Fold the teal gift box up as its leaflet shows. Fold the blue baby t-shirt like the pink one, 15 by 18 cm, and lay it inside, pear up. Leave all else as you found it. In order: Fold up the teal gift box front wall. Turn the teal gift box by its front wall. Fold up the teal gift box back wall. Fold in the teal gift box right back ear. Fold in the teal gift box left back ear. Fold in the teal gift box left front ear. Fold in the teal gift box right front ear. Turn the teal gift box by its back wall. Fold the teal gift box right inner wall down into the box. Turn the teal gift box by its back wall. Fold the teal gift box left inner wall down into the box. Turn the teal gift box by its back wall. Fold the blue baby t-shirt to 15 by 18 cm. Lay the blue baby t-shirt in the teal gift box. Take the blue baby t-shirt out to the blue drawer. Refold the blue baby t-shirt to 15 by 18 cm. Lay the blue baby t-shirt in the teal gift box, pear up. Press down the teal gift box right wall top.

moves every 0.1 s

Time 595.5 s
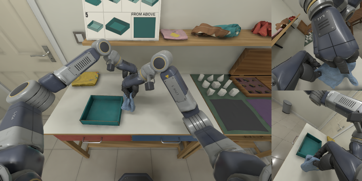C546 R493601336497600501402497521003t512537625i519553626m504556625r487548623l472549610e564603300 L493601363503600500402503479003t514468625i525450626m502450627r487453622l472451610e413568306 E500546

R504513498 L505513498
R504513499500499500500 L505512499501501500500
R503513499 L505512499501501500500
R503513499 L505513499500502500500
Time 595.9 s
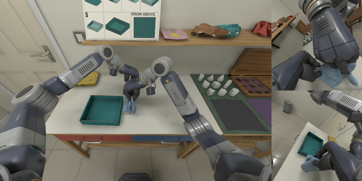C546 R494607336497600501402497520003t512537625i519553626m504556625r487548623l473549610e565607296 L495606362503600501402503481003t514468625i525450626m502450627r487453622l472451610e414571306 E500546

R503514498 L504513499
R503514498500500501500 L504514499
R503514499 L503514498
R502514499501499501500 L502514499500501500500e502504500
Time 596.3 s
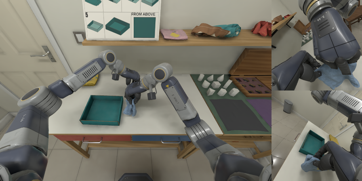C546 R495613336496600500402496520003t512537625i519553626m504556625r487548623l473549610e567611292 L497613362503600500402503482003t514468625i525450626m502450627r487453622l472451610e416575306 E500546

R499514499 L499514499
R497514499 L497513499501501501500
R493512499500500501500 L493512499501502501500
R490510499 L490509499
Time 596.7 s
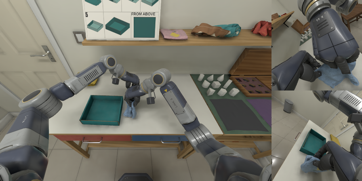C546 R494619336495600501402495519003t512537625i519553626m504556625r487548623l473549610e566614289 L495619363502600501401502484003t514468625i525450626m502450627r487453622l472451610e415577305 E500546

R487507499500499501500 L487507499500501500500
R485505499 L485506499
R484504499 L484504499500501500500
R483503499500500501500 L484502499
